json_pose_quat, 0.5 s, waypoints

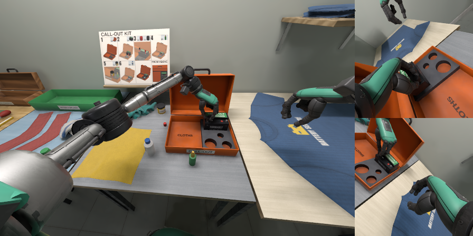R 533 -249 1000, 0 0 -100, 91 42 0, 24, tips 15 28 124, 23 66 125, 7 67 125, -10 40 66, -21 39 60. L 600 19 901, -6 -7 -100, -2 100 -7, 7, tips 15 -35 124, 24 -61 126, 7 -53 122, -10 -43 56, -22 -42 51. Base. Head 16 33. Camera 152 25 1278, 71 24 -66, 28 -96 -4
{"right": {"position": [0.533, -0.249, 1.000], "rotation": [0.000, -0.539, -0.842, 0.000], "gripper": 0.024, "thumb": [0.015, 0.028, 0.124], "index": [0.023, 0.066, 0.125], "middle": [0.007, 0.067, 0.125], "ring": [-0.010, 0.040, 0.066], "little": [-0.021, 0.039, 0.060]}, "left": {"position": [0.600, 0.019, 0.901], "rotation": [0.032, 0.008, -0.999, 0.035], "gripper": 0.007, "thumb": [0.015, -0.035, 0.124], "index": [0.024, -0.061, 0.126], "middle": [0.007, -0.053, 0.122], "ring": [-0.010, -0.043, 0.056], "little": [-0.022, -0.042, 0.051]}, "base": [0.000, 0.000, 0.000], "head": [0.286, 0.579]}

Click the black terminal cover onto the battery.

{"right": {"position": [0.534, -0.249, 1.000], "index": [0.023, 0.067, 0.125]}, "left": {"position": [0.600, 0.019, 0.900], "gripper": 0.014, "thumb": [0.014, -0.031, 0.124], "index": [0.025, -0.066, 0.127], "middle": [0.007, -0.058, 0.123]}}
